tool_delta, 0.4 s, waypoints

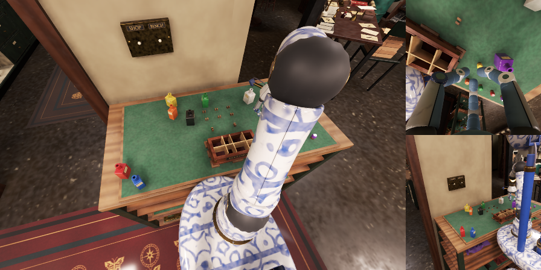R 265 514 478, 2 100 0, 95 -2 30, 17, tips 0 -17 147, 14 8 146, -14 8 146. Base. Head -15 55. Camera 662, 0 82 57, 100 0 0

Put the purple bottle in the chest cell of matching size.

R533589517501502497501t500500500i500500500m500500500 B500500500
